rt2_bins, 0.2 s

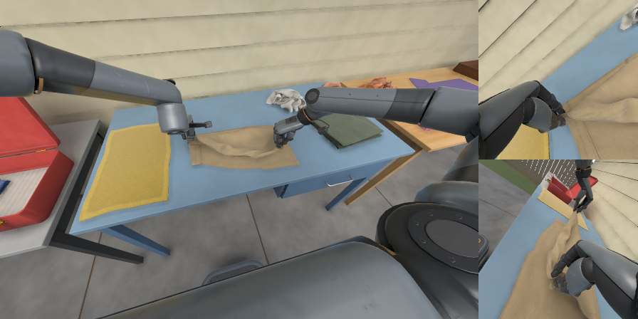R 534 -302 900, 1 1 -100, 37 93 1, 0, tips 11 41 122, 24 50 123, 6 45 63, -14 43 56. L 630 51 943, 12 0 -99, -99 -2 -12, 0, tips 17 -41 124, 24 -57 126, 6 -58 125, -13 -49 121. Base. Head -14 52. Camera 123 -19 1390, 60 -15 -78, -25 -97 0

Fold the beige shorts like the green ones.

0 129 128 131 128 128 127 255 128 128 128 128 128 128 128 128 128 128 128 128 128 128 128 128 128 128 255 128 128 128 128 128 128 128 128 128 128 128 128 128 128 128 128 128
